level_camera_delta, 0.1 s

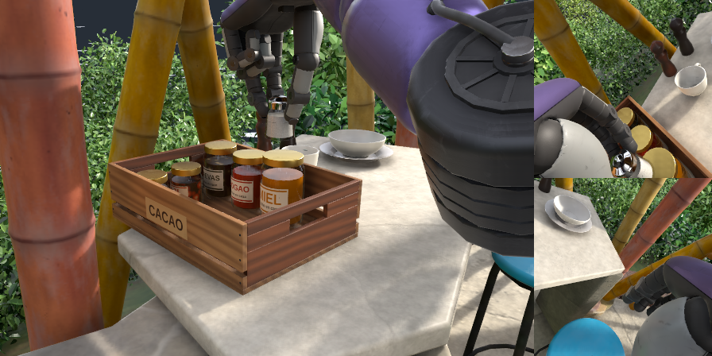R 717 155 940, 0 100 0, -27 0 96, 168, tips 26 -18 216, 37 182 218, 7 183 219, -22 184 213, -49 181 180. L 27 152 832, 0 100 1, 55 1 -84, 37, tips 27 -50 217, 42 -112 219, 11 -114 219, -17 -75 98, -39 -74 89. Camera 392, 0 32 95, 100 -1 0

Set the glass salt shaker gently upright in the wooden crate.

R500500500500500500500 L464513468498498501485t501486496i499507499m500506498r500500500l501500500
